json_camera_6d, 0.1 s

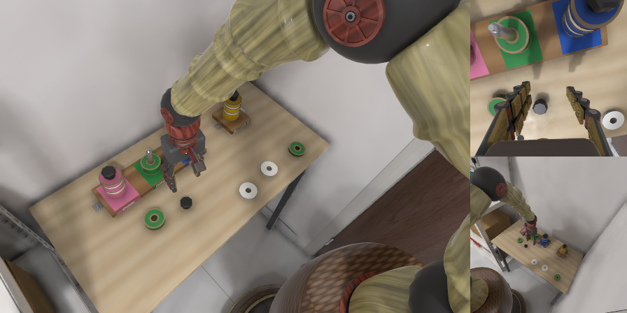R -137 54 824, -12 56 82, 84 -39 39, 65. Base. Camera 793, 12 -55 -82
{"arm": {"position": [-0.137, 0.054, 0.824], "rotation": [-0.534, -0.735, 0.417, 0.837, -0.389, 0.386], "gripper": 0.065}, "base": [0.000, 0.000, 0.000]}

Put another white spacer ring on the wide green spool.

{"arm": {"position": [-0.077, 0.054, 0.821], "rotation": [-0.534, -0.731, 0.424, 0.838, -0.390, 0.382], "gripper": 0.065}, "base": [0.000, 0.000, 0.000]}
